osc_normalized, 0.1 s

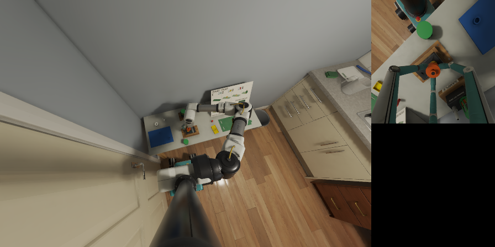R 394 -112 95, 0 0 -100, 92 40 0, 33, tips 0 -22 198, 19 12 199, -20 12 199. Camera 32 -18 1211, 35 -6 -93, -19 -98 0

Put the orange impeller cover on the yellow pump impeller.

[-0.003, 0.007, -0.019, -0.001, -0.012, 0.003, 0.79, 0.000, 0.000, 0.000, 0.000, 0.000, 0.000, 0.000, 0.000, 0.000]
